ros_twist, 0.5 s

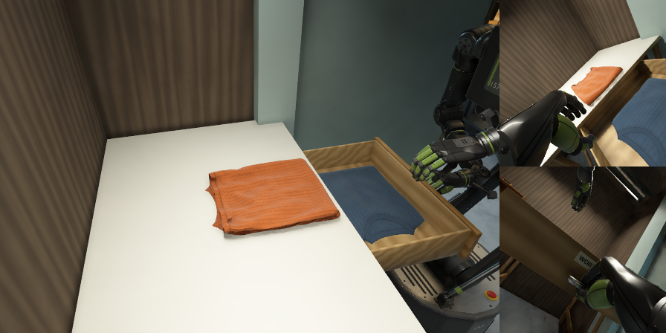R 263 7 17, 79 1 -61, 61 0 79, 0, tips 16 42 124, 20 50 124, 5 48 122, -12 51 121, -27 59 109. L 460 163 269, 29 -11 -95, -89 32 -31, 42, tips 15 -18 124, 21 -75 125, 4 -76 125, -13 -76 122, -28 -78 110. Base. Camera 1062 719 800, -19 -78 -59, -97 24 -1

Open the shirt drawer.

right_twist: {linear: {x: -0.014, y: 0.001, z: 0.000}, angular: {x: 0.00, y: 0.00, z: 0.00}}
right_gripper: {position: 0.000}
right_thumb: {thumb_x: 0.000, thumb_y: 0.000, thumb_z: 0.000}
right_index: {index_x: 0.001, index_y: -0.003, index_z: 0.000}
right_middle: {middle_x: 0.000, middle_y: 0.000, middle_z: 0.000}
right_ring: {ring_x: 0.000, ring_y: 0.000, ring_z: 0.000}
right_little: {little_x: 0.002, little_y: -0.001, little_z: 0.000}
left_twist: {linear: {x: 0.000, y: 0.000, z: 0.000}, angular: {x: 0.00, y: 0.00, z: 0.00}}
left_gripper: {position: 0.043}
left_thumb: {thumb_x: 0.000, thumb_y: 0.000, thumb_z: 0.000}
left_index: {index_x: 0.000, index_y: 0.000, index_z: 0.000}
left_middle: {middle_x: 0.000, middle_y: 0.000, middle_z: 0.000}
left_ring: {ring_x: 0.000, ring_y: 0.000, ring_z: 0.000}
left_little: {little_x: 0.000, little_y: 0.000, little_z: 0.000}
cmd_vel: {linear: {x: 0.000, y: 0.000}, angular: {z: 0.000}}
